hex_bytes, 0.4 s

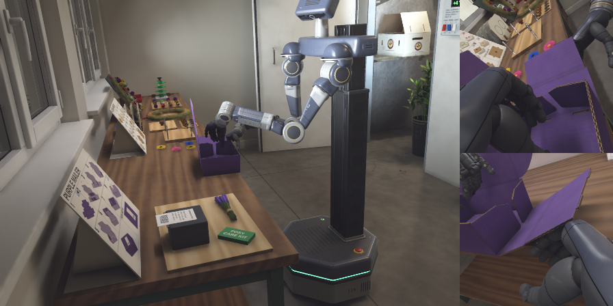R -29 598 1953, 14 53 -84, -97 -9 -22, 40, tips 15 19 124, 21 75 126, 4 75 126, -12 75 122, -27 76 109. L -89 503 1797, -9 97 24, 42 26 -87, 35, tips 10 7 123, 20 -42 116, 5 -43 114, -11 -43 111, -32 -88 109. Base. Camera 1346, -2 30 95, 100 7 0

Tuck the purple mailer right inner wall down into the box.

8008008008008008009408008008008008008008008008008008008008008008006AFC207B65D276C569A48800800800800800800800800800800800800800800800800800800
